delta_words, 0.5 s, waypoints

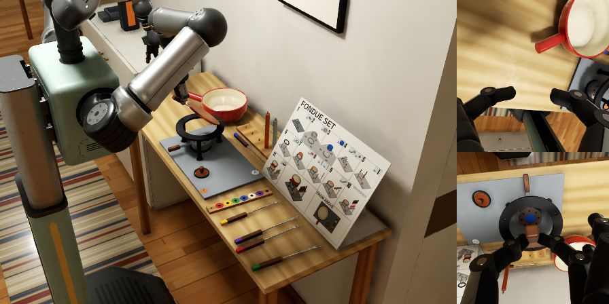R -167 895 1548, 7 99 11, -48 -6 88, 8, tips 0 -13 144, 23 77 146, 0 12 146, -23 77 145. L -256 931 1898, 31 94 -9, 63 -28 -72, 40, tips 0 30 129, 23 -102 129, 0 -28 131, -23 -99 132. Base. Camera 1135, 0 59 81, 100 1 0

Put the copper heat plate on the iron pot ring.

R left 6 down 6 near 3 tipleft 1 close 8t500511496i500500500m500481491r500500500 L right 0 close 1t500500500i500500500m500500500r500495495 B500500500
